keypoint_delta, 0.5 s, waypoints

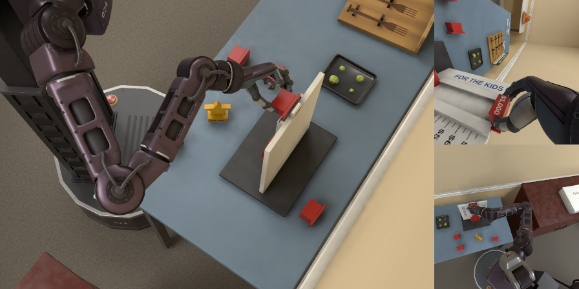R 98 1046 525, 65 60 -46, 57 0 82, 40, tips 13 12 105, 20 65 105, 6 66 105, -8 34 48, -18 34 43. Base. Camera 1360, -3 93 37, 100 3 0

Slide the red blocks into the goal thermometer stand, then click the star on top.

R500655500509500512492500488t502525495i499486497m500489497r500500500l500500500 B500500500
